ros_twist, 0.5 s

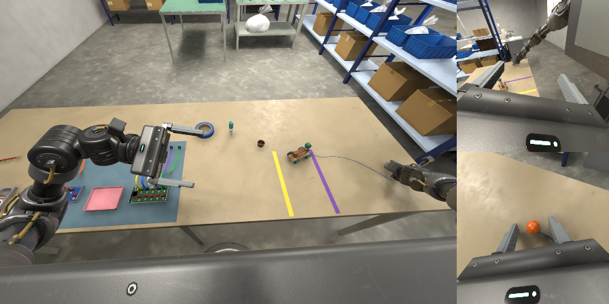R 481 -850 15, 54 -55 -64, -72 -70 0, 60. L 334 62 402, -18 -98 -7, -92 19 -35, 110. Base. Head -3 54. Camera 124 -4 706, 59 -3 -81, -6 -100 0

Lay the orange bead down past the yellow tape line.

right_twist: {linear: {x: -0.055, y: 0.055, z: 0.148}, angular: {x: 0.00, y: 0.00, z: 0.00}}
right_gripper: {position: 0.060}
left_twist: {linear: {x: 0.000, y: 0.000, z: 0.000}, angular: {x: 0.00, y: 0.00, z: 0.00}}
left_gripper: {position: 0.110}
cmd_vel: {linear: {x: 0.000, y: 0.000}, angular: {z: 0.000}}
head: {pan: 0.00, tilt: 0.00}
